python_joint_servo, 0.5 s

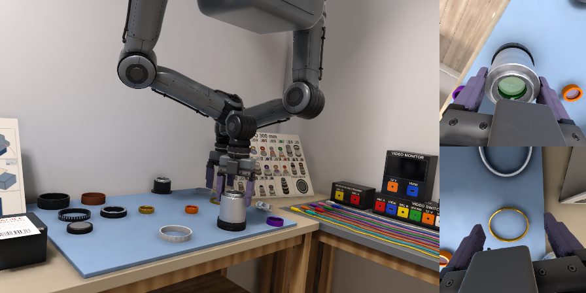R joints -17 -7 -3 94 33 -75 -30, 307 -222 74, 0 0 -100, -2 -100 0, 94. L joints 34 -3 -115 88 -67 -55 -62, 66 -51 93, -1 1 -100, 91 43 0, 75. Torso joints 761. Base. Camera -604 655 334, 73 -68 -10, -68 -73 9
right.servo_j([-0.293, -0.128, -0.059, 1.640, 0.579, -1.308, -0.526])
right.gripper.move(0.094)
left.servo_j([0.588, -0.050, -2.011, 1.537, -1.169, -0.962, -1.090])
left.gripper.move(0.075)
torso.move(0.761)
base.move(0.000, 0.000, 0.000)

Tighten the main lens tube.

right.servo_j([-0.291, -0.128, -0.058, 1.639, 0.578, -1.309, -0.527])
left.servo_j([0.703, -0.132, -2.157, 1.548, -1.112, -0.847, -1.564])
left.gripper.move(0.085)
